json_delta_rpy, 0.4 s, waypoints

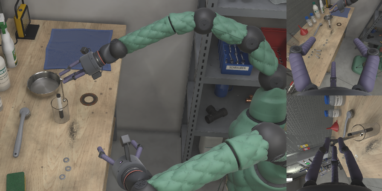R 859 -152 1119, 85 31 -42, -17 -61 -78, 26. L 600 335 1288, 37 -82 -43, -75 -54 37, 102. Camera 508 1101 2308, 2 -70 -71, -100 -6 3

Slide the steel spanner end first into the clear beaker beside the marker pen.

{"right": {"position": {"x": -2.7, "y": -1.9, "z": -71.0}, "rotation": {"roll": 1.0, "pitch": -1.3, "yaw": 0.1}, "grip": 0.00}, "left": {"position": {"x": -0.1, "y": -0.2, "z": 0.2}, "rotation": {"roll": 0.1, "pitch": -0.1, "yaw": 0.0}}}
